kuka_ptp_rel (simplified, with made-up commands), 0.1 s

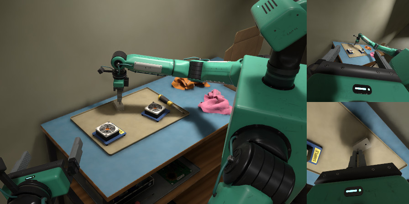R joints 56 44 -49 73 -118 96 0, 685 -414 67, 0 0 -100, 31 -95 0, 7. L joints 23 39 25 113 -64 85 -13, 499 350 415, 35 -93 -7, -88 -35 33, 110. Torso joints 645. Base. Camera 163 742 853, 24 -81 -53, -95 -32 5

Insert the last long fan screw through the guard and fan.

R: PTP_REL {A1 0.08, A2 0.28, A3 1.29, A4 1.27, A5 -0.10, A6 1.70, A7 -0.15}
R: GRIP(0.0)
